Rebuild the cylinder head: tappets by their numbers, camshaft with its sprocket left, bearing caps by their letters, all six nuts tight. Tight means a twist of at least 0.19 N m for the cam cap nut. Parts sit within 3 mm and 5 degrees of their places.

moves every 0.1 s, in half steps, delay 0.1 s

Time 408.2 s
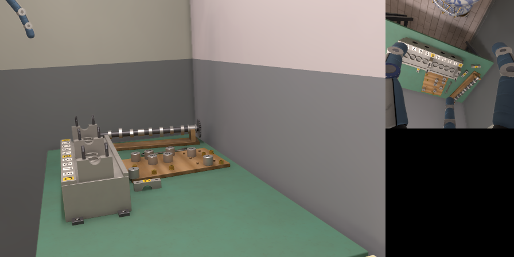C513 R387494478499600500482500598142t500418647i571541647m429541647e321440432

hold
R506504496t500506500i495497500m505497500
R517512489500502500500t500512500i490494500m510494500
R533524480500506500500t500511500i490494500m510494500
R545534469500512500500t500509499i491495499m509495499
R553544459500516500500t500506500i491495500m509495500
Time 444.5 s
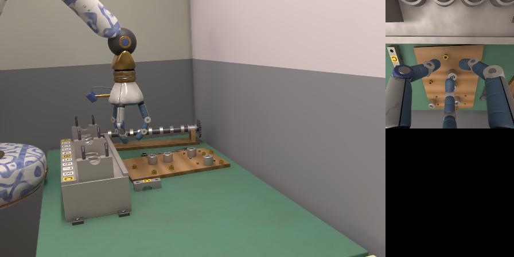C513 R457566508498600499520501598037t500473647i523513647m478513646e399448485

R588528540501508496500e563550538
R581528535503506497500e555550535
R562528529e546544525
R542530519501502498500
R522524510
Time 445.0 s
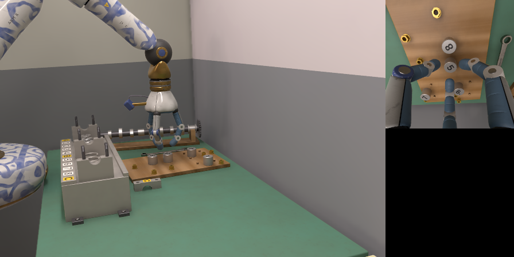C513 R478574517498600500525501597037t500473647i523513647m478513646e417462494

hold
hold
hold
hold
R500512500
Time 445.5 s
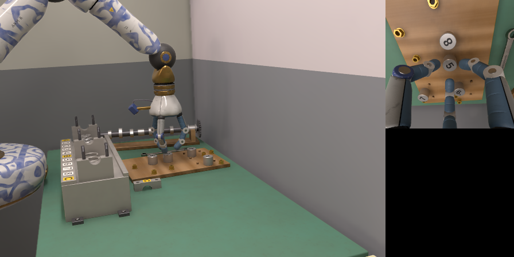C513 R480576518499600500526500597037t500473647i523513647m478513646e419465496

R500522500
R500524500
R500520500
hold
R500502500
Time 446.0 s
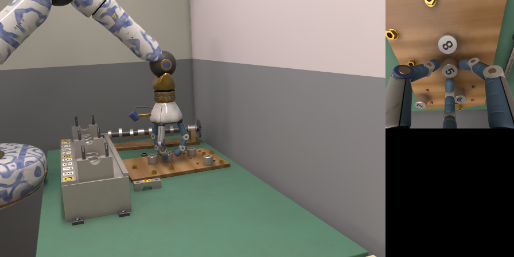C513 R480581518499600500526501597037t500473647i523513647m478513646e421467497

Rt500503500i496498499m502499500
Rt500505500i494497499m504498500
Rt500505500
Rt500505500i496498500m504498500
Rt500505500i496498500m504497500
Rt500500499i501500500m504497500
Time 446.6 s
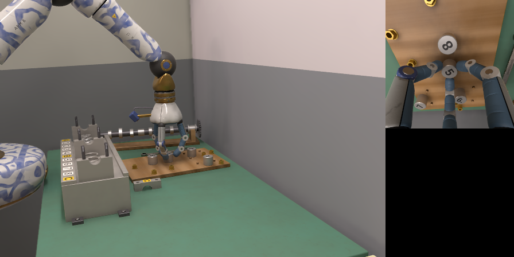C513 R480581518499600500526500597027t500479647i518511647m481511647e421467497

Rt500502499i498498499m502499499
Rt500507497i492495496m507496496
Rt500510497i489493495m509495495
hold
hold
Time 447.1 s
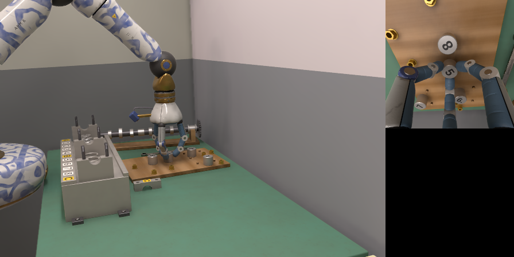C513 R480581518499600500526500597023t500480647i517510646m484510646e421467497

hold
R500496500
R500482500
R497464497500498500500
R488448485502494501500
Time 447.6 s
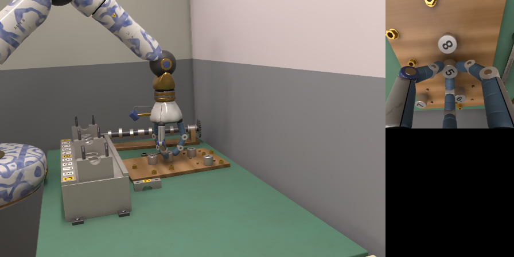C513 R480580518499600500526500597023t500481647i517510646m484510646e421466496

R478438473502492501500
R462434457504486501500t500509496i489493494m509494495
R451432446506480502500t500510495i487492493m511493494
R448430439506478502500t500511495i486491493m512493494
R446430436503478503500
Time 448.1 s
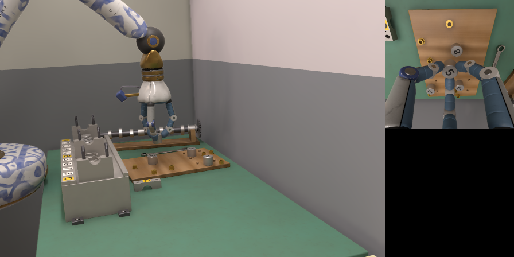C513 R472563509499600503514497599023t500481647i517510646m484510646e409454487

R445428435503478503500
R445430435506478502500
R446440438506478502500
R446454438504480501500
R441474432504480501500
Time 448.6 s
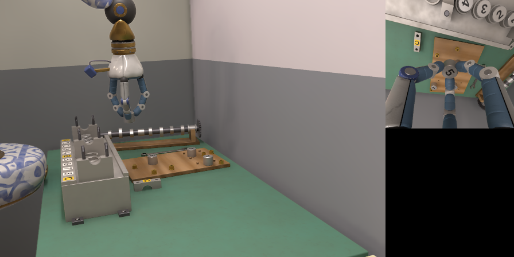C513 R456545493498600508494492599023t500481646i517510646m484510646e388443474

R437490426504478501500
R442498430504480501500
R451506442504484501500
R464520457503488503500
R478536473501490503500
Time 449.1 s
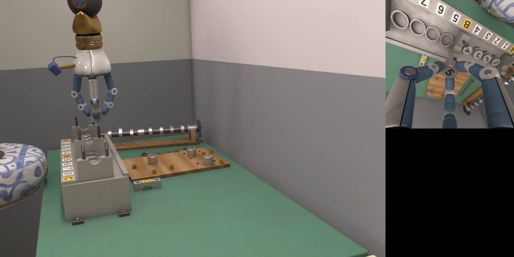C513 R440542476496599512476487596023t500481646i517510646m484510646e372440469

R491556488502490501500t500509496i489492494m510494495
R497566497502492501500t500508496i490493495m508495496
R500558500t500509496i489492494m510494495
R500542500t500511495i487491493m511493494
R500520500m512493494
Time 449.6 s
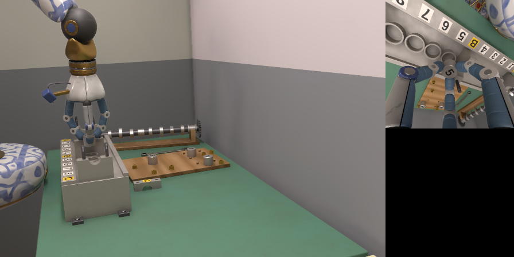C513 R437556472494599514469485594023t500480646i517510646m484510646e380441469

hold
Rt500510496i489492494m510494495
Rt500508497i491493496m507496497
R500500500
R500502500498500499500
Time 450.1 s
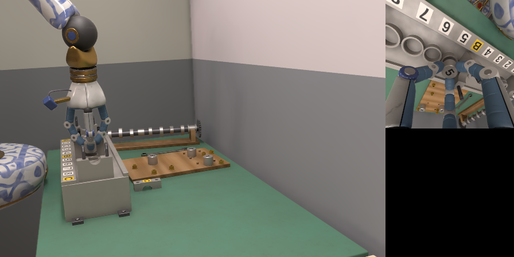C513 R437559472494599514469485594023t500480646i517510646m484509646e382441469

R500504500
R500506500
R500506500
R500506500
R500508500t500506497i493495496m506497497
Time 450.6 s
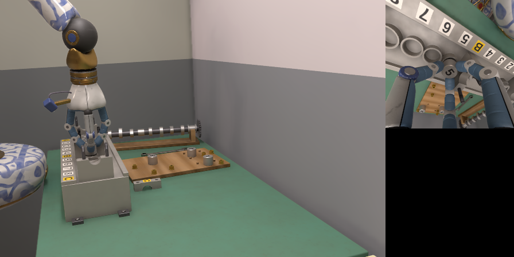C513 R437560472495599513469486594023t500480647i517510647m484510646e383441469

R500506500499500502500t500502499i497498499m502499499
Rt500499500i501500500m499500500
Rt500499500m499500500
Rt500498500i501501500m498501500
Rt500498500i502501500m498501500
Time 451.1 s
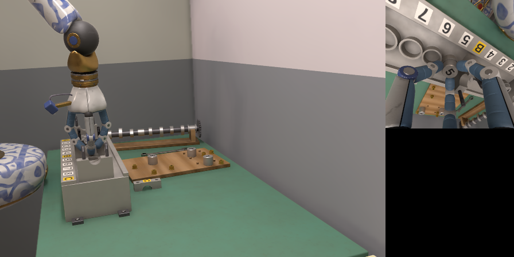C513 R437561472494599513469486594026t500479647i519511647m483511646e384442469

Rt500497500m498501500
Rt500498500i502501500m498501500
hold
hold
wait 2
R500482500
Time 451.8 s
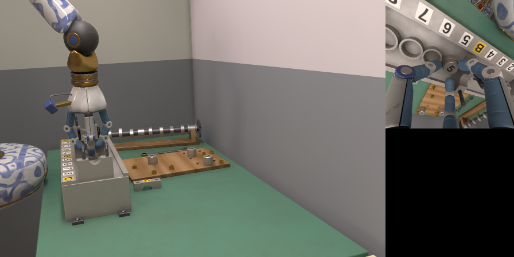C513 R437561472494599513469486594032t500476647i521512647m480512646e384442469

R502462501t500498500i502501500m498501500
R504442506
R510432514
R518438526502500501500
R529452538
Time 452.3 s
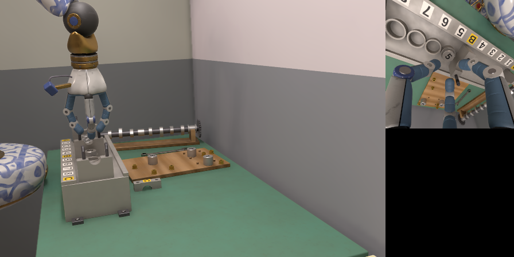C513 R438550474494599513469486594036t500474647i522513647m478513646e376440469

R538476554502502501500
R545500565
R553524572503502499500
R555542573504502499500
R551556571504502499500
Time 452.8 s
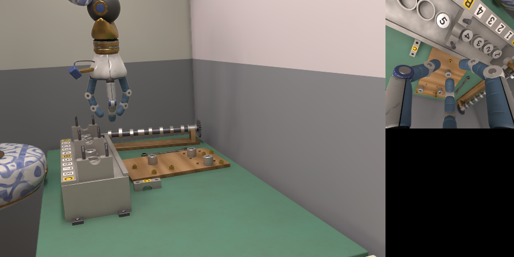C513 R450546488494599514470485594036t500474647i523513647m478513646e384442472

R550564569503504499500
R548570566
R545572563503502499500
R540572555
R533568544503502497500
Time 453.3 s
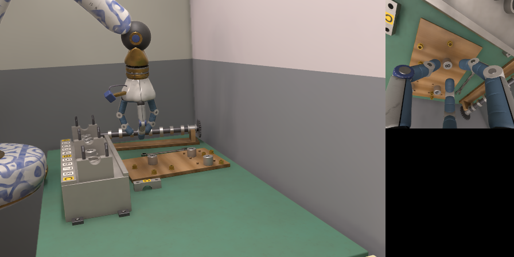C513 R464563507493599515473483595036t500474647i523513647m478513646e406451480

R521556529
R512542515e525522520
R504524506
hold
hold
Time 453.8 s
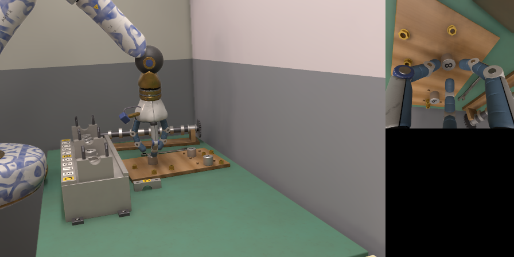C513 R469576514494598517473483595036t500474647i523513647m478513646e417459486

hold
R498512499
R498522499
R500524500
R500520500t500503500i497498500m502499501
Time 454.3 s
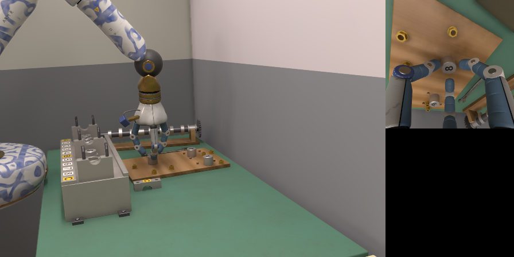C513 R469579514495598517473483595036t500474647i523513647m478513646e418460486

R500512500t500505500i495497500m504498501
Rt500505500i495497500m504497500
Rt500505500i495497500m505497500
Rt500505500i495497500m505497500
Rt500501499i498499499m501499499
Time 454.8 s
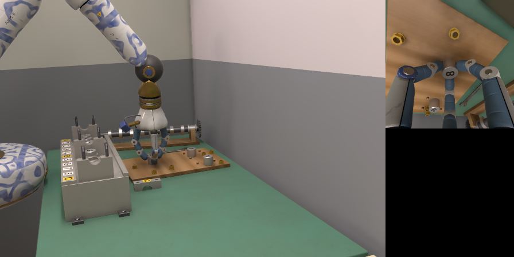C513 R469582514495598517473482595027t500479647i518511647m482511647e419461486

Rt500505497i493496496m506496496
Rt500509496i488493493m512493494
Rt500512495i485491492m515492492
hold
R501496498m514493493
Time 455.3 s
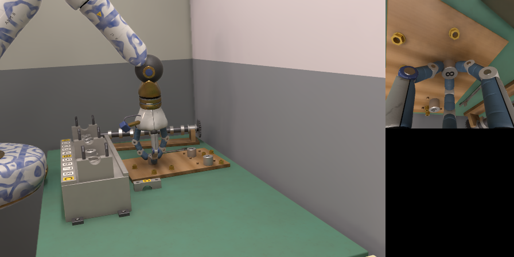C513 R469582514495598517473483595023t500480646i517510647m483509646e419461486

R498484493500502500500
R497468486499506502500
R491458473497524503500
R488454464494544506500
R485458459491556507500
